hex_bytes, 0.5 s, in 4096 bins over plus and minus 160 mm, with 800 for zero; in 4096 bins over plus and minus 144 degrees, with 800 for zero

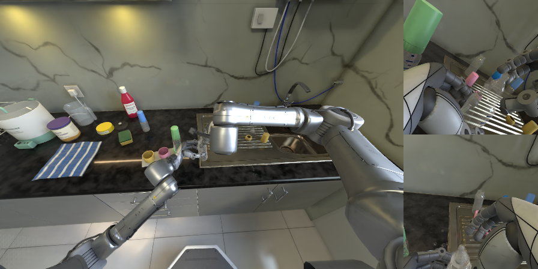R 11 435 415, -36 90 26, 34 -14 93, 58, tips 13 14 134, 26 88 135, 7 88 135, -11 44 71. L 2 510 413, 93 31 22, 23 0 -97, 33, tips 15 -26 133, 25 -75 135, 7 -77 135, -11 -75 131. Camera 1467, 0 70 71, 100 0 0

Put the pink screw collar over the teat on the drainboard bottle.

5C7BDE99F82377D8156FA800800800800800800800800800800800800801800803800800800D2A800800800800800800800800800800800800
